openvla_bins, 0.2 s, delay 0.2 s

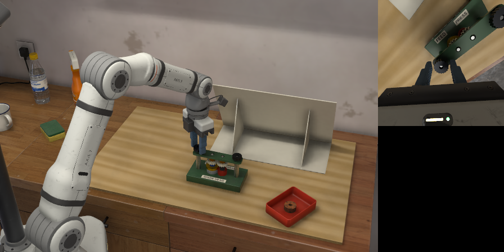R 30 65 1631, 2 83 55, 52 46 -72, 38. Base. Camera 1077, -2 -83 -55

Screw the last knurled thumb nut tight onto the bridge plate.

128 128 128 128 128 128 55 128 128 128
